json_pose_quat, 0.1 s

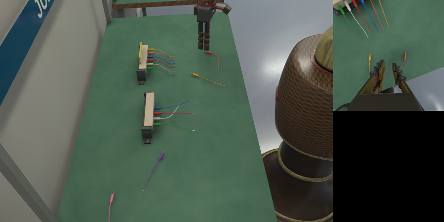R 507 -142 109, 1 1 -100, -15 -99 -1, 24. Base. Camera 336 948 879, 22 -65 -73, -97 -25 -7
{"arm": {"position": [0.507, -0.142, 0.109], "rotation": [0.005, -0.997, 0.073, -0.004], "gripper": 0.024}, "base": [0.000, 0.000, 0.000]}

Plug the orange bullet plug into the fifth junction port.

{"arm": {"position": [0.495, -0.192, 0.092], "rotation": [0.000, -0.994, 0.109, -0.004]}}
